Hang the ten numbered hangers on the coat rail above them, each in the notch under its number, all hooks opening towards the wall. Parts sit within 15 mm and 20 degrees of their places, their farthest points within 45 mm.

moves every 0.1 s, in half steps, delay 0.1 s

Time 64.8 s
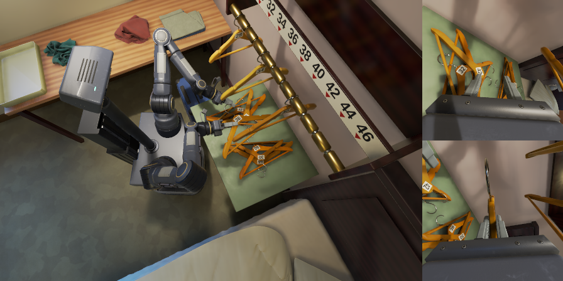C572 R523733345596518521522405479013e473677270 L522765391584551482521439423050e427704457

R490472472534508517500 L493512481525496506500
R492468475534506517500 L493512481525496506500
R492464483534506517500 L490512482525498506500
R494456489534508517500 L491512480528498504500
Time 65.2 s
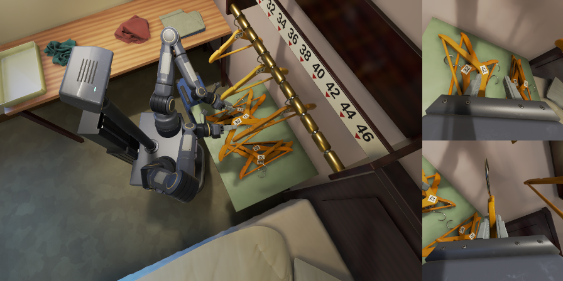C572 R521728340595525521532416456013e466673261 L520768387582556494525454415050e439699452

R497448493534508517500e460486466 L493512481528496504500
R500442500534506515500e464488470 L493512481525496506500
R501432508534506517500e465490477 L491512480525496506500
R502424516534506517500 L491512480525498506500
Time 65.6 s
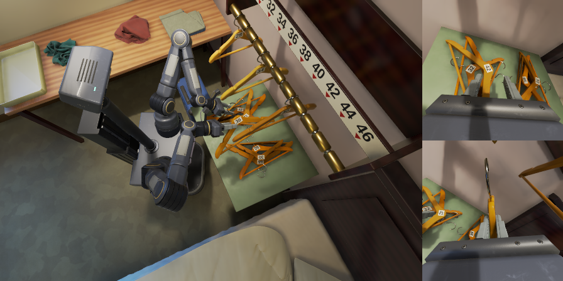C572 R520719339592531523538433436013e458670254 L519771384580559506528472408050e454697445

R507416523534506517500 L491512480525498506500
R510406530536508517500 L492510483526496504500
R512402532534508517500 L494510483524496503500
R515398533532506517500e520504515 L494508487520498505500
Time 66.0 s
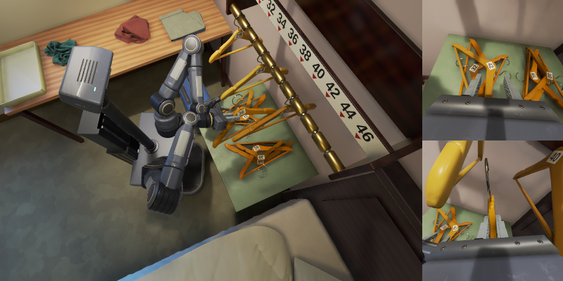C572 R522702343589537527542457420013e454669252 L517774380578560519530490405050e470698436

R520394531532506517500e531508521 L495506491514498504500
R524394530530506516500 L497502495
R526396528528506516500
R529400522524504514500
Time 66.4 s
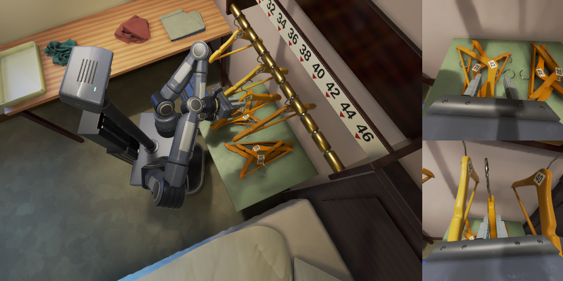C572 R526681350585543532542481411013e459670257 L517775378576559526532500405050e477700430

R528414516519504511500
R521438511513504508500
R511460506509502505500
hold
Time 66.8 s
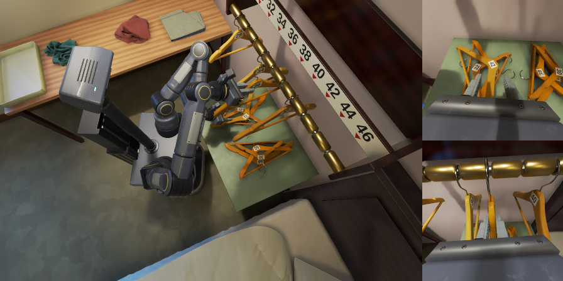C572 R532664354581546535541498409013e464670266 L517775378576559526532500405050e477700430

hold
hold
R513496506 L504518501494500497500
R531496513 L510538503490502497500
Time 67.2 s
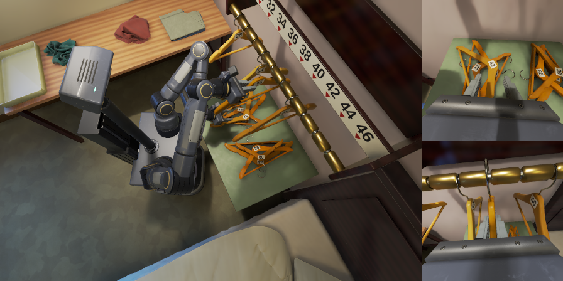C572 R533662354581547536541500409013e465671267 L517775378576559526532500405050e477700430

R538502518 L517560509484502496500
R532506515500502498500 L519568509482502495500
R525510512 L517564507484502496500
R521514509 L514550504490502497500
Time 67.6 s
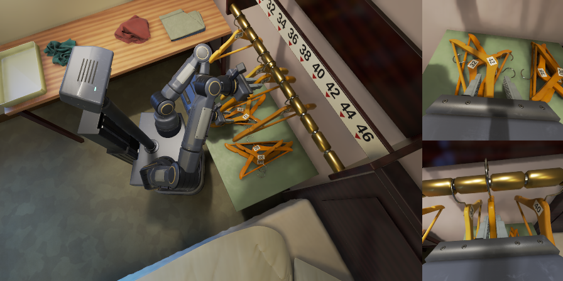C572 R540663357581547535540500408013e469672272 L520786380578559519531490405050e479710435

R518516505 L514538502
R512518504 L512534502498502500460
R506518503 L510530501500500500460
R502518500 L508526501500500500460
